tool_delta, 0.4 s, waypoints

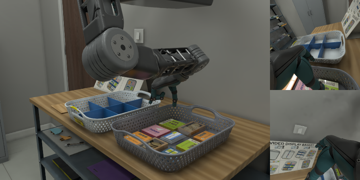R -155 -96 1293, -7 100 6, 99 7 15, 96, tips 15 -12 123, 21 106 124, 4 106 125, -13 107 122. L 105 266 853, 2 97 26, 96 5 -26, 54, tips 15 1 124, 15 -93 127, 6 -43 75, -10 -40 66. Base. Camera 367, 0 25 97, 100 0 0

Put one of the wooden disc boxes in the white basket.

R500500501 L486556493493486532498t500496500i500495498r500500500 B501500500
